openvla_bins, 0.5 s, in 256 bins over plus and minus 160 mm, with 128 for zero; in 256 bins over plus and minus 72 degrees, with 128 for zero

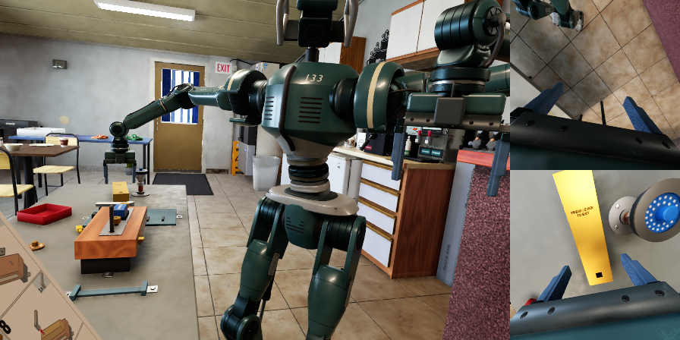R -551 42 1253, -6 98 17, 90 -2 43, 91. L 272 13 447, -7 98 17, 79 16 -60, 110. Base. Camera 373, 7 -98 -17

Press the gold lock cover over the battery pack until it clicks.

127 146 130 128 128 128 169 128 128 128 128 128 128 255 128 128 128
